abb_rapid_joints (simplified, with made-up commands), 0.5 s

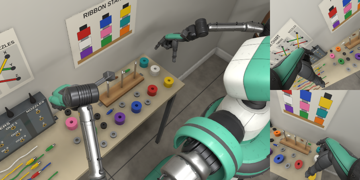R joints 92 73 -90 125 69 -55 66, 460 -170 260, -1 34 -94, 100 0 -1, 72, tips 15 -12 123, 15 105 124, 6 44 75, -10 40 67, -22 39 60. L joints 23 82 15 115 83 -93 23, 403 396 421, 0 0 -100, -100 0 0, 72, tips 15 12 123, 15 -105 124, 6 -44 74, -10 -40 66, -22 -39 59. Torso joints 362. Base. Camera -2 577 1081, 39 -46 -80, -70 -71 7
T_ROB_R: MoveAbsJ [92.0,72.9,-89.9,124.9,68.9,-54.8,65.7], v10, fine, tool0;
T_ROB_R: g_MoveTo 72.0;
T_ROB_R: Set_thumb [15.1,-12.3,123.0];
T_ROB_R: Set_index [15.0,105.4,123.6];
T_ROB_R: Set_middle [6.0,43.9,74.6];
T_ROB_R: Set_ring [-9.9,40.1,66.5];
T_ROB_R: Set_little [-21.7,39.1,59.6];
T_ROB_L: MoveAbsJ [23.4,82.5,15.0,115.2,83.3,-92.9,23.1], v10, fine, tool0;
T_ROB_L: g_MoveTo 71.9;
T_ROB_L: Set_thumb [15.1,12.3,123.0];
T_ROB_L: Set_index [15.0,-105.4,123.7];
T_ROB_L: Set_middle [6.1,-43.7,74.3];
T_ROB_L: Set_ring [-9.8,-40.0,66.3];
T_ROB_L: Set_little [-21.5,-38.9,59.5];
Set_torso [362.1];
Set_base [0.0,0.0,0.0];

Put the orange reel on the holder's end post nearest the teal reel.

T_ROB_R: MoveAbsJ [91.9,73.8,-89.9,125.2,69.2,-54.3,65.2], v300, fine, tool0;
T_ROB_R: g_MoveTo 71.8;
T_ROB_R: Set_thumb [14.9,-12.0,123.1];
T_ROB_R: Set_index [15.4,105.7,124.2];
T_ROB_R: Set_ring [-10.0,40.3,66.5];
T_ROB_R: Set_little [-21.4,38.8,60.4];
T_ROB_L: MoveAbsJ [23.9,83.4,14.4,115.9,83.9,-92.5,23.9], v300, fine, tool0;
T_ROB_L: g_MoveTo 71.7;
T_ROB_L: Set_thumb [15.0,12.0,123.1];
T_ROB_L: Set_index [15.4,-105.7,124.2];
T_ROB_L: Set_middle [6.3,-43.5,74.8];
T_ROB_L: Set_ring [-9.9,-40.3,66.7];
T_ROB_L: Set_little [-21.3,-38.9,59.3];
Set_base [36.5,87.5,0.5];
